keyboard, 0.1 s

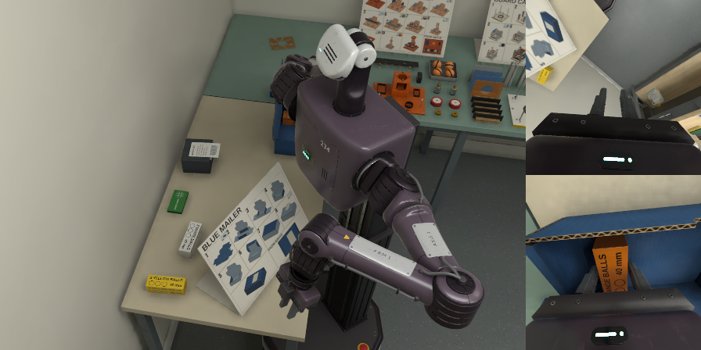R 151 1538 1639, -24 97 4, -14 0 -99, 54. L 62 1196 594, -21 97 -12, 50 0 -86, 24. Base. Camera 2382, 0 76 65, 100 0 0

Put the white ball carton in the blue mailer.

R> r15
